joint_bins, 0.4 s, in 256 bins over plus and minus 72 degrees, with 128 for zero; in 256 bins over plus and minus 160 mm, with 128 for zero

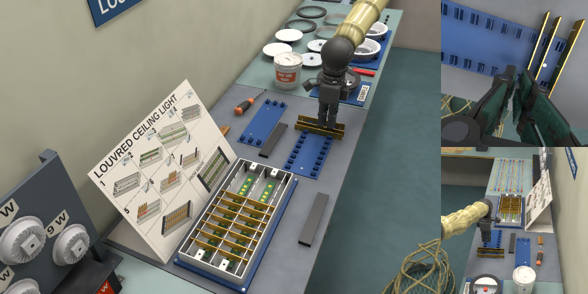R joints 110 55 56 128 88 69 -103, 569 -221 86, 1 1 -100, -12 -99 -1, 8. Torso joints 606. Camera 515 742 812, 31 -69 -66, -94 -34 -8

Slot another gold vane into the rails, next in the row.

129 132 126 129 127 129 126 20 128
